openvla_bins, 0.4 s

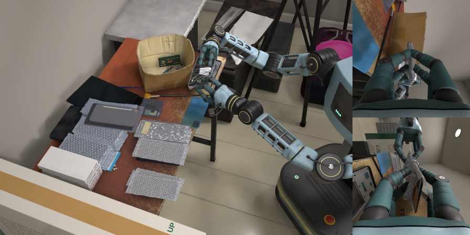R 112 -199 1514, -25 69 -68, -3 -71 -71, 5, tips 18 -6 133, 19 15 133, -19 11 133, -19 -10 131. L 95 -117 1447, -72 -45 52, -15 -64 -76, 0, tips 19 4 131, 19 -6 132, -19 -10 130, -19 9 130. Camera 1127, -5 -65 -76

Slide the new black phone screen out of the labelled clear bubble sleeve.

128 128 128 128 128 128 0 128 136 123 128 115 120 128 115 120 128 141 121 129 127 129 128 128 128 1 128 145 134 128 108 137 128 111 135 128 144 135
